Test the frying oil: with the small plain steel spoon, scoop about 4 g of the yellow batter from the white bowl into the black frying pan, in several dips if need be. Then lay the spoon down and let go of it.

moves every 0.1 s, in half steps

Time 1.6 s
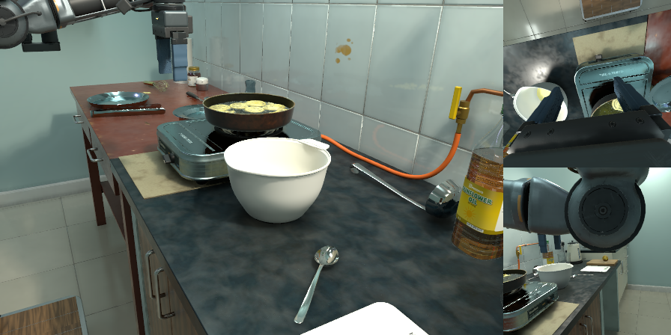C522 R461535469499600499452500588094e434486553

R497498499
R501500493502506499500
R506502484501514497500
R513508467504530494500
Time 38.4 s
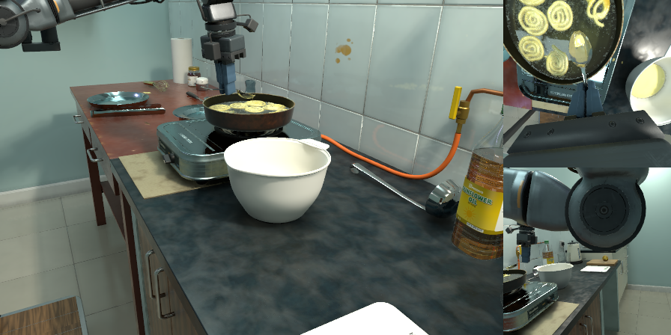C522 R490548489511598514577500436007e432481554

R494516492536500468500
R495514494533500471500e522486461
R496508495525500477500e520508473
R497504497517500485500e517516483
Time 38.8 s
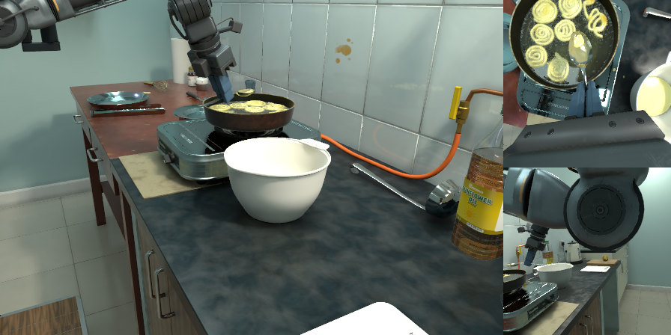C522 R489551488527591532577500436007e436477547

hold
R497498497504500498500
hold
hold
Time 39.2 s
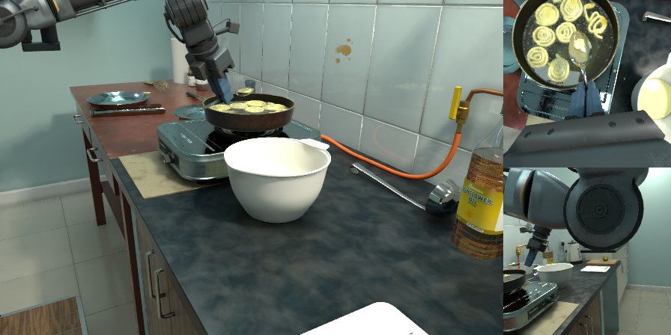C522 R489551488530588536577500436007e437478546

hold
hold
R499498498
hold
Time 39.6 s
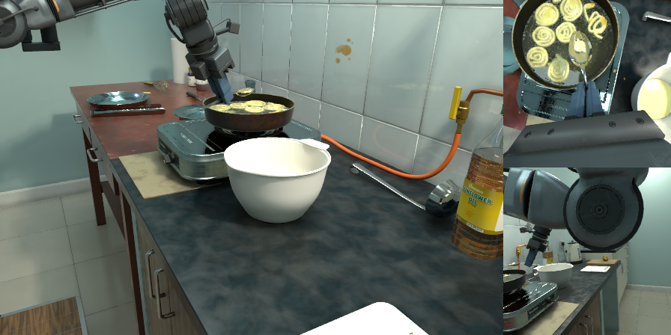C522 R489551488530588536577500436007e437478546

hold
hold
R497496499
hold
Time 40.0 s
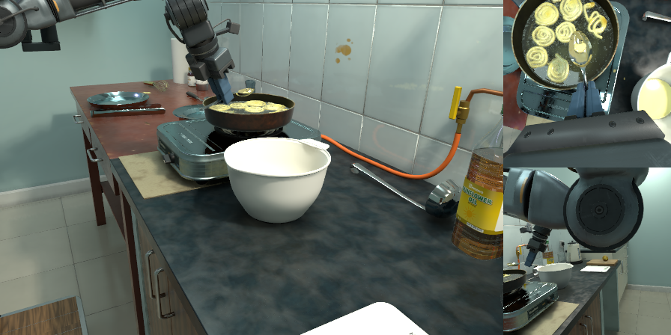C522 R489552488530588536577500436007e437478546

hold
hold
hold
hold
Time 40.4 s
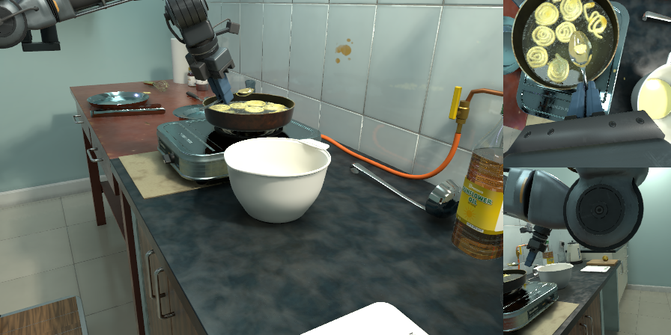C522 R489552488530588536577500436007e437478546

hold
hold
hold
hold
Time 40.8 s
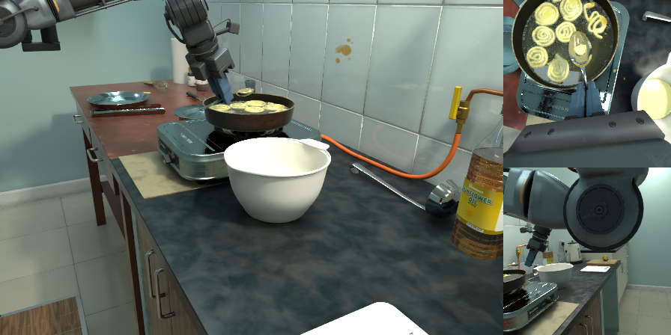C522 R489552488530588536577500436007e437478546

hold
hold
hold
hold
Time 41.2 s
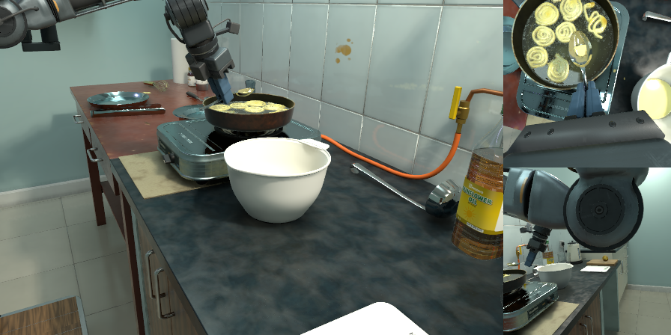C522 R489552488530588536577500436007e437478546

hold
hold
hold
hold
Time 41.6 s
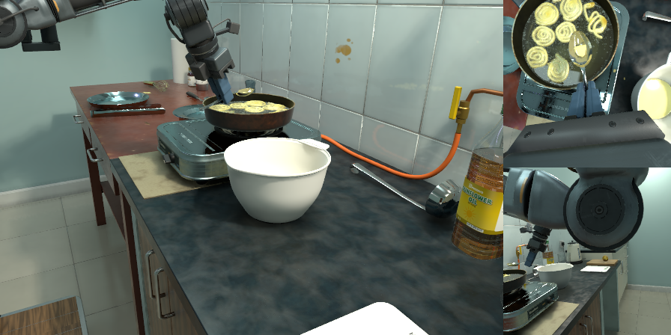C522 R489552488530588536577500436007e437478546

hold
hold
hold
hold
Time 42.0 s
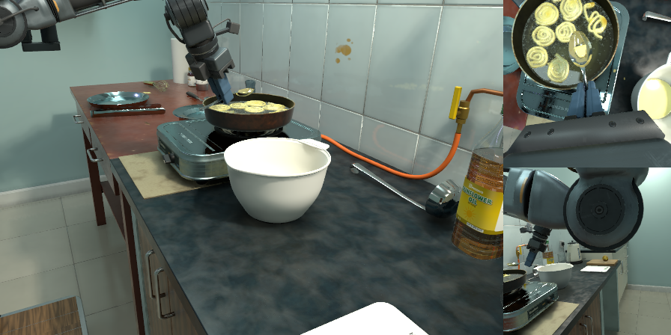C522 R489552488530588536577500436007e437478546

hold
hold
hold
R502496486
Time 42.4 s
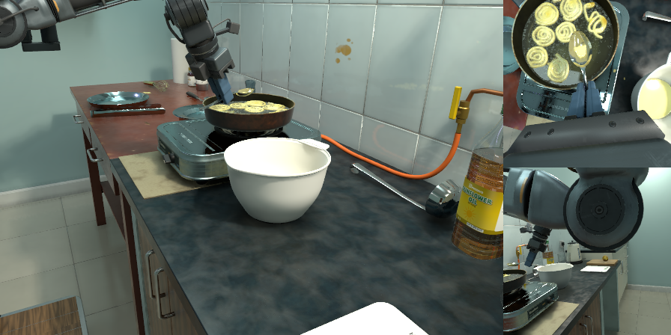C522 R489552488530588536577500436007e437478546

R505496469499500498500
R512496439497502499500
R518494415497502497500
R523494392495502498500e542512419
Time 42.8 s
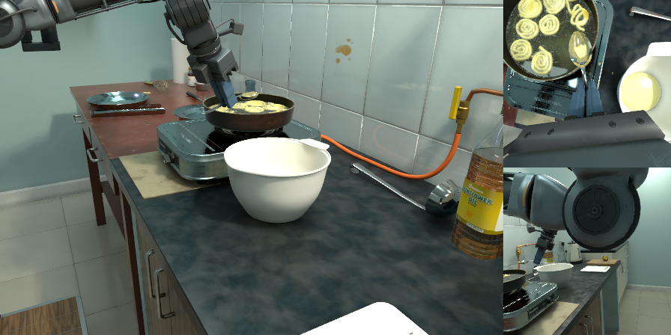C522 R493551474531589534576498435007e442480537

R526494380494504496500e542514405
R528494375494504496500e539514398
R530496374494504496500e534518394
R532498375494504496500e528522394
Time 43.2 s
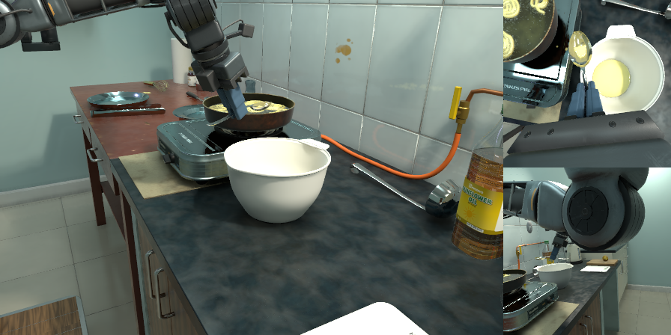C522 R499551451534589530575494434007e451483516

R537500375492506497500e522524395
R540502373491506495500e515524394
R542504377490506493500e509524392
R543508379489506496500e502528395
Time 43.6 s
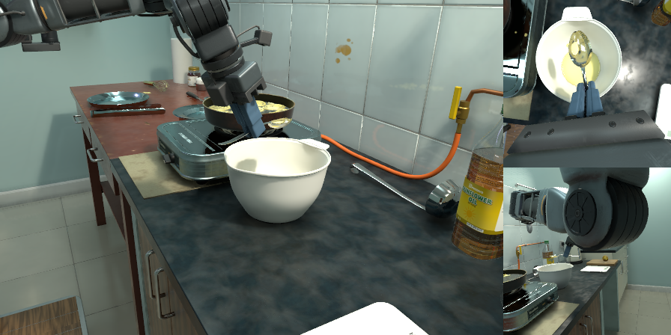C522 R508552425537590523572489431007e454488494

R543508379489506496500e496532392
R542512381489506496500e490536388
R540518387490506493500e482536389
R534538403491506495500
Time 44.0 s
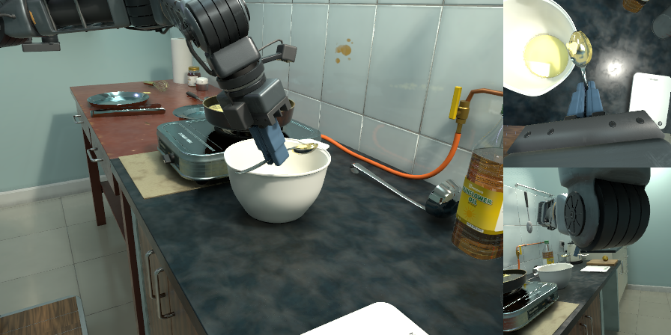C522 R518556398540590515568481429007e452495470

R527560421494504496500
R520586444496502495500
R512606459
R510612473499502498500
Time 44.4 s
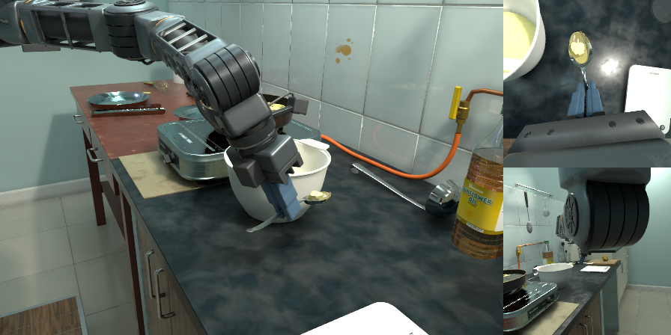C522 R522572387542590512567479429007e447509453

R507608477e467568447
R504590485e467554453
R503570492e470546463
R501548497e477534475
